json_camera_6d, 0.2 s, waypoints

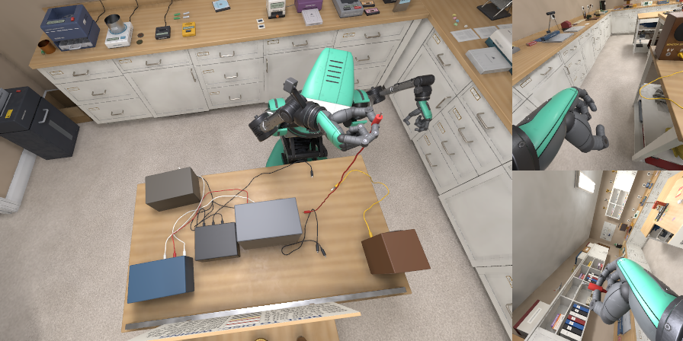R 256 -97 470, 89 -11 -45, -10 91 -41, 1, tips 18 35 106, 19 57 107, 6 45 63, -10 43 56, -22 42 51. L 774 -212 1146, -32 67 67, -64 -68 36, 17, tips 17 -24 107, 17 -69 108, 6 -43 74, -10 -40 66, -22 -39 60. Base. Camera 1110, -5 -42 -90
{"right": {"position": [0.256, -0.097, 0.470], "rotation": [-0.454, -0.406, -0.793, -0.097, 0.907, -0.409], "gripper": 0.001, "thumb": [0.018, 0.035, 0.106], "index": [0.019, 0.057, 0.107], "middle": [0.006, 0.045, 0.063], "ring": [-0.010, 0.043, 0.056], "little": [-0.022, 0.042, 0.051]}, "left": {"position": [0.774, -0.212, 1.146], "rotation": [-0.694, 0.316, -0.646, -0.643, -0.675, 0.361], "gripper": 0.017, "thumb": [0.017, -0.024, 0.107], "index": [0.017, -0.069, 0.108], "middle": [0.006, -0.043, 0.074], "ring": [-0.010, -0.040, 0.066], "little": [-0.022, -0.039, 0.060]}, "base": [0.000, 0.000, 0.000]}

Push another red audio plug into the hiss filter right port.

{"right": {"position": [0.246, -0.075, 0.461], "rotation": [-0.476, -0.430, -0.767, -0.173, 0.901, -0.398], "gripper": 0.000, "thumb": [0.019, 0.046, 0.101], "index": [0.021, 0.046, 0.101], "middle": [0.006, 0.045, 0.063], "ring": [-0.010, 0.044, 0.055], "little": [-0.021, 0.041, 0.052]}, "left": {"position": [0.774, -0.212, 1.146], "rotation": [-0.695, 0.316, -0.646, -0.643, -0.675, 0.361], "gripper": 0.017, "thumb": [0.017, -0.024, 0.107], "index": [0.017, -0.069, 0.107], "middle": [0.006, -0.043, 0.074], "ring": [-0.010, -0.040, 0.065], "little": [-0.022, -0.039, 0.060]}, "base": [0.000, 0.000, 0.000]}
